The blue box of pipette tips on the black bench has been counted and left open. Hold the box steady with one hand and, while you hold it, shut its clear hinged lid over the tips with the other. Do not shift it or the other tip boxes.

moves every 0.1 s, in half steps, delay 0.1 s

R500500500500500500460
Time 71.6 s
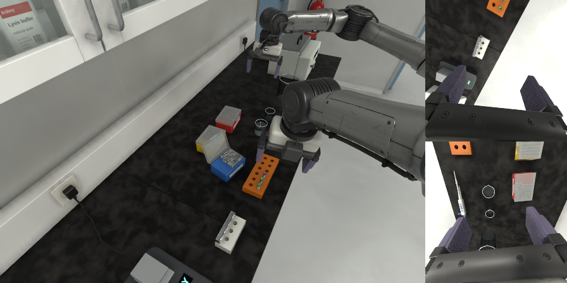C544 R547613457490599492406493533094e630577482 L539605340493599512596510475094e569534261

R498502499500500500460 L490504493503498500500
R492504497500502500460 L475510480507494500500
R487506493499502502500 L453518459512488501500
R485508489499502502460 L436524441516482502500
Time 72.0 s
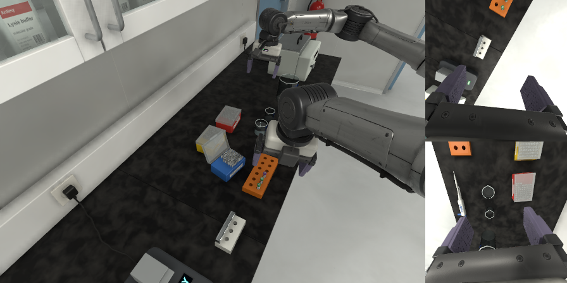C544 R546613457490599492406493534083e629578481 L536606337493599515597511478094e569536259

R483512490500504503460 L428528428519480501500
R477514488500506503460 L429530421520480500500
R473516486499508504460 L430532417520482500500
R469518482498510506460 L432532413521482498500
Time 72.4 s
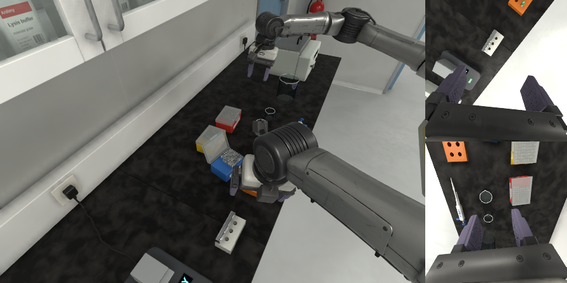C544 R541616455488599492408492537047e626579479 L521612322490596527599512493094e570550245

R467520481498510506460 L436532411522484496500
R467520481498510506467 L440534409524484495500
R469520482498510506500 L445534416522486494500
R472518484498510506500 L452534430523490492500e513588475
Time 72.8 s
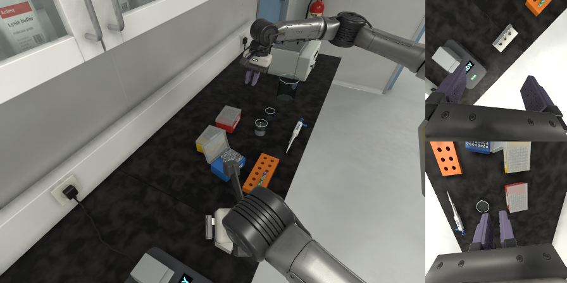C544 R535620451483598491411488544011e622581476 L508619304489590541599509507094e574573231

R472516484500510507500 L457534439523492492500e507536490
R469516485500512507500 L454538447525494489500e497548498
R469518482498512506500 L451546459531496485500e481590509
R467520484498512506500 L455556497535504483500
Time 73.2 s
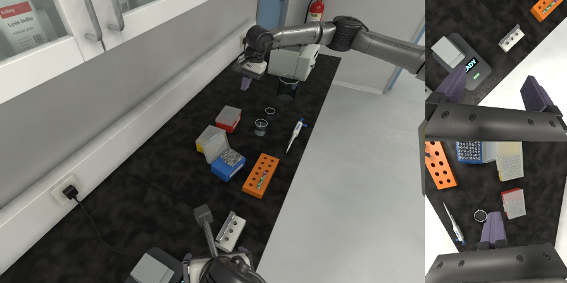C544 R529624447478597492415485551000e618583473 L499626292493582557599500513094e576587228

R467520484499512509500 L463558535532512484500
R466520483499514509500 L473556572528518486500
R466520483497514508500 L481550598523522489500
R467522481497512508500 L488544608519522491500
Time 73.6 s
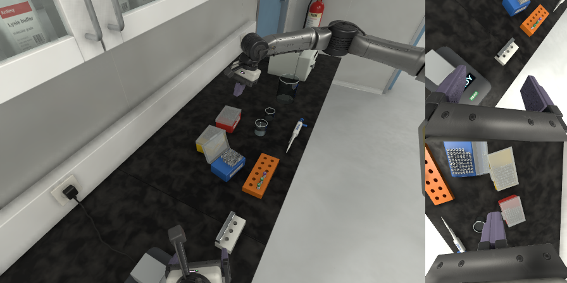C544 R522628444472596493421481559000e614586468 L492638300507568573599487502094e567614238

R469522482499512509500 L494540610515522493500
R469522482500514507500 L499538610511524495500
R467522481498514506500 L503536611508524499500
R466522483497512508500 L504536610507524500500
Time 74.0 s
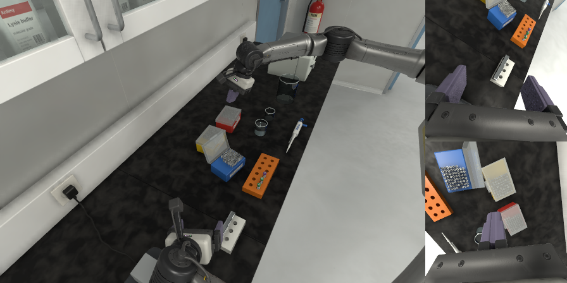C544 R515632440467594495428479566000e610589463 L491646323523560577597483484094e557628256

R467524481499512509500 L507536609508524503500
R469524482500512507500 L509536610505526504500
R467524484500510507500 L510536609504526505500
R469526485498510506500 L510538609503526507500
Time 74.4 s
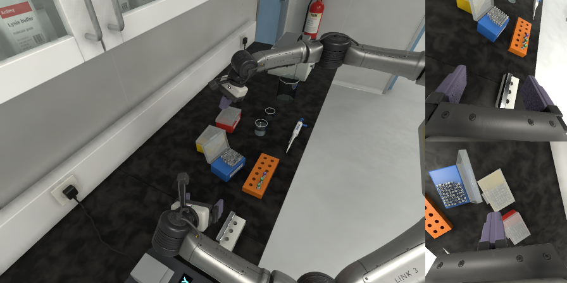C544 R508637436462592497435476572000e606592457 L492654346536557574593486466094e550634274

R472526484498510506500 L512540605503526507500
R473526486499508504500 L514542607501526508500
R477524488499506504500 L514542604501526513500
R483522490 L515544602499528514500
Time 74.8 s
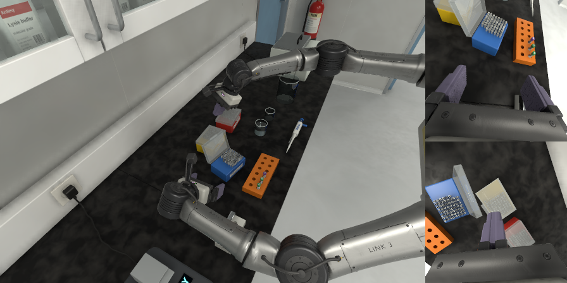C544 R502643433459591498440475576000e602595450 L495662368546558567585491448094e545636295

R489518495 L516544598498528516500
R494514495 L513538581498524513500
R497512498 L508528557497516510500
L503516530498508506500
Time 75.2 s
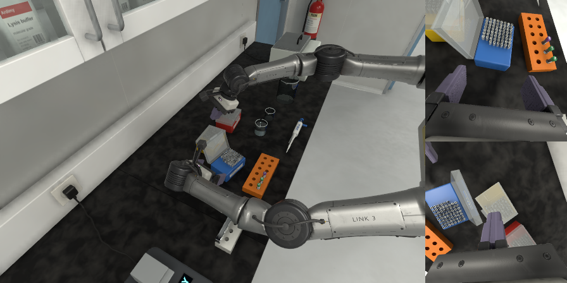C544 R500646432458591498441474577000e600598446 L498670386552563558575499434094e544632316

R498504499 L502506511
hold
hold
L498520499
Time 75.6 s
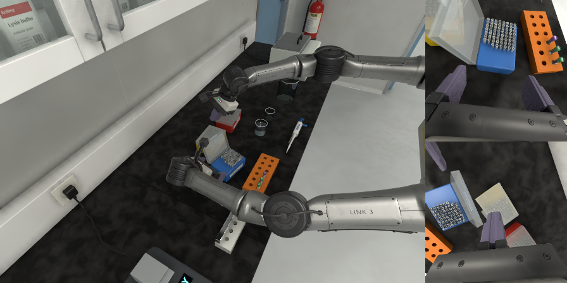C544 R500647432458591498441474577000e600598445 L498671389552564556573500432094e544631322

L502542501
L510554507
L517552515
L515542516
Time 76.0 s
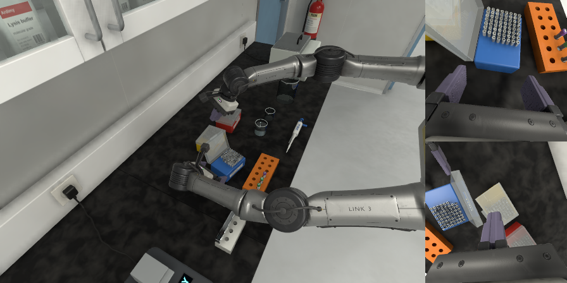C544 R500647432458591498441474577000e600598445 L499680389552564556573500432094e545632325

L515530516
L512520514
L511514513
L507508507
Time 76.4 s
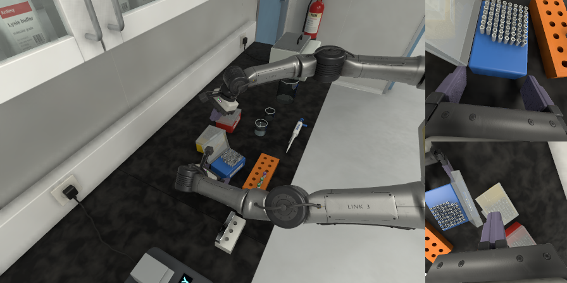C544 R500647432458591498441474577000e600598445 L502686393552564556573500432094e547634328

hold
hold
hold
R500514500 L499498502502500501485
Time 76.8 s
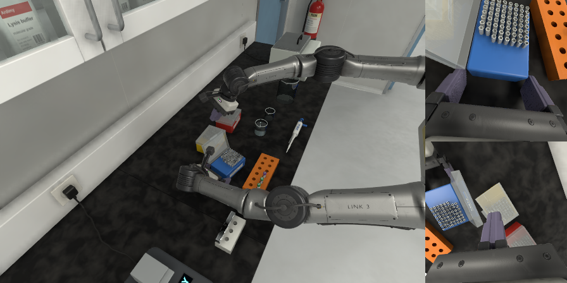C544 R500647432458591498441474577000e600598445 L503686393552564556573500432094e547635329

R500530500
R498542499 L500500500500500500500
R498542499
R498544499
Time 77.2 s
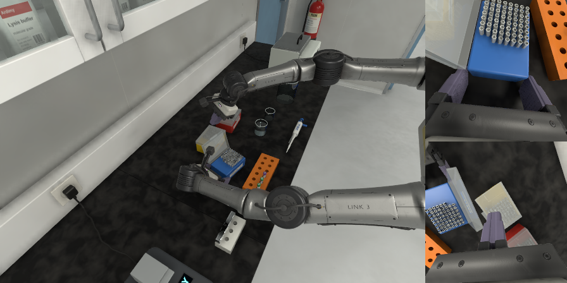C544 R500653432458591498441475577000e600601444 L503686393552564556573500432085e547635328

R501544498
R505540494
R512530487
R519510481
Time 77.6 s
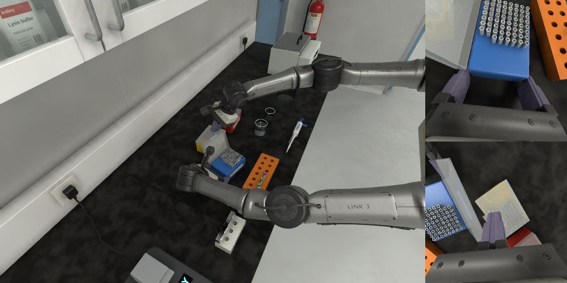C544 R500662431458591498441474577000e600606442 L503686393552564556573500432084e547635329

R525496479
R532488474
R536492467
R540500462
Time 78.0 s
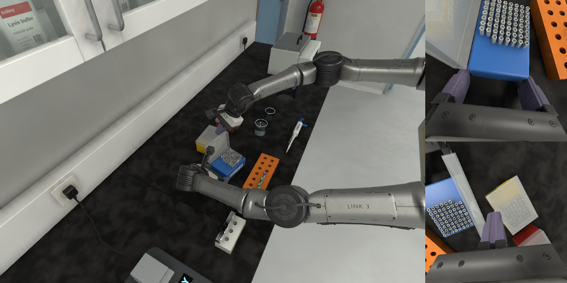C544 R506661426458591498442474577000e602605448 L503686393552564556573500432084e547635329

R541508461
R543514462
R541520461
R540530462
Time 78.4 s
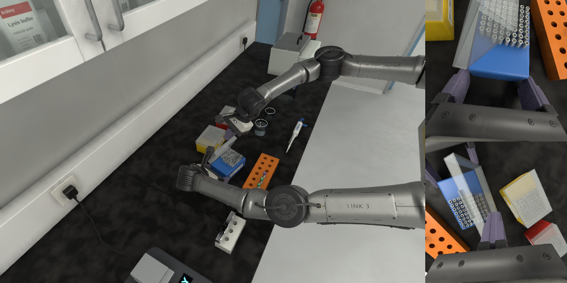C544 R514661418457590498442474577000e605603454 L503686393552564556573500432084e547634329

R535532466500500500500
R527532473
R521532481
R515528486
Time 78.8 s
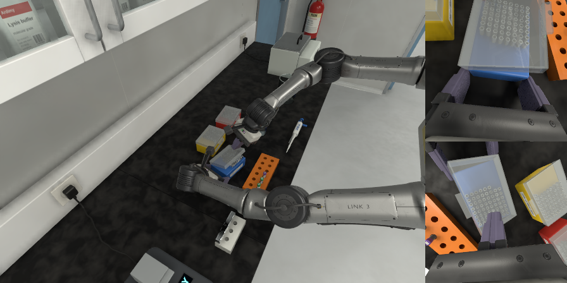C544 R521668412458591499442474577000e606606456 L503686393552564556573500432084e547635329

R511524491
R507520493
R506518495
hold
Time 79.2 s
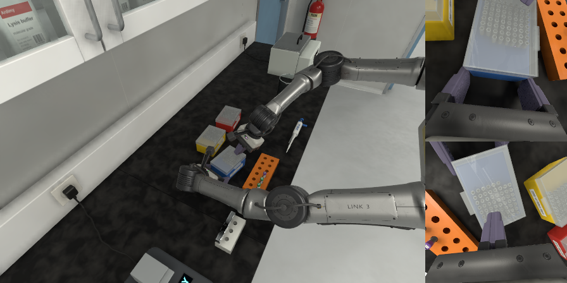C544 R523673410458591498442474577000e607609456 L503686393552564556573500432084e547635329

R501506498
hold
hold
R501496498e497490500 L500500500500500500511
R503486500500500500540
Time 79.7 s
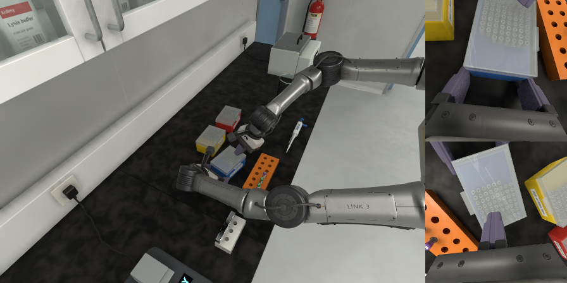C544 R523673410458591499442474577000e607609456 L503686393552564556573500432084e547635329

R506472499500500500540
R509460501500500500540
R516450502500500500540
R523446502500500500540
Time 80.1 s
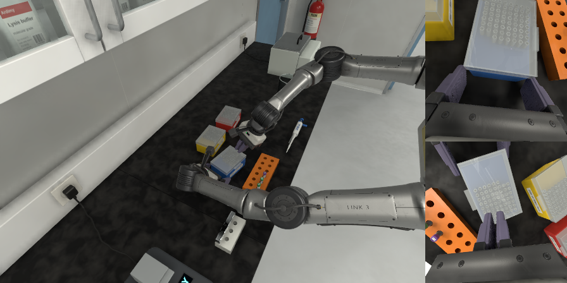C544 R525667410457590499442474577011e607605458 L502686393552564556573500432094e547635328

R530444502500500500540
R536446504500500500540 L500498497
R539448504500500500540 L493488490
R541454505500500497540 L482476480
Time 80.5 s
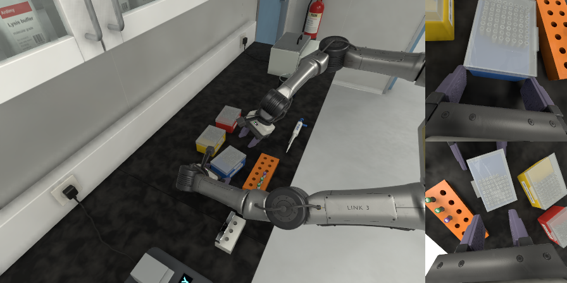C544 R531655411457590499442473577047e610598463 L502686393552564556573500432094e547635328

R538462503500500497540 L470454470
R532468504500500500533 L461438462
R526476502 L462426460
R518484503 L467424464
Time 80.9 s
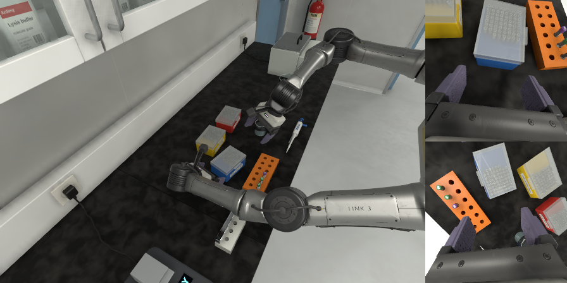C544 R539648411457590499442474577083e614593469 L496676387552564556573500432094e544631325

R509492501 L476436472
L484456481
L493478493
hold
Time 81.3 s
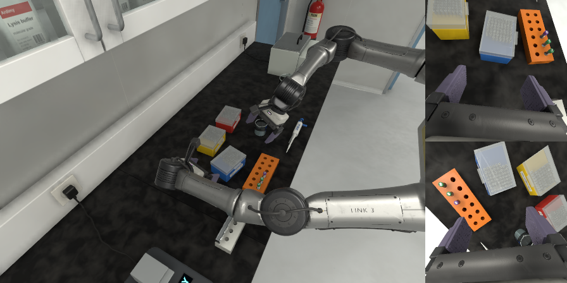C544 R540646411457590499442474577094e616591471 L492664381552564556573500432094e541625320

R500500500
hold
L501500498
hold
hold
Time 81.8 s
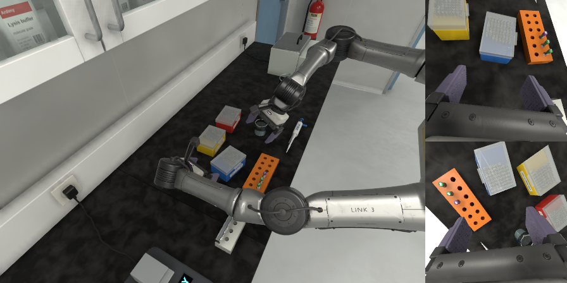C544 R540646411458591499442474577094e616591470 L492664381552564556573500432094e541625320

hold
hold
hold
hold
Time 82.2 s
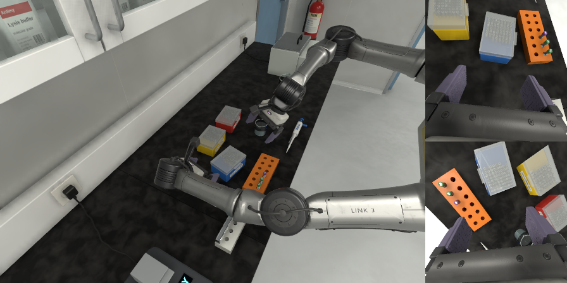C544 R540646411458591499442474577094e616591471 L492664381552564556573500432094e541625320

hold
hold
hold
hold
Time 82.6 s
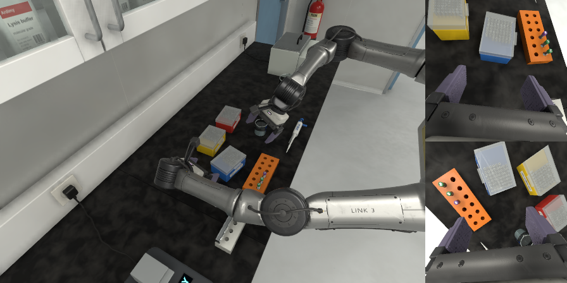C544 R540646411458591499442474577094e616591471 L492664381552564556573500432094e541625320

done
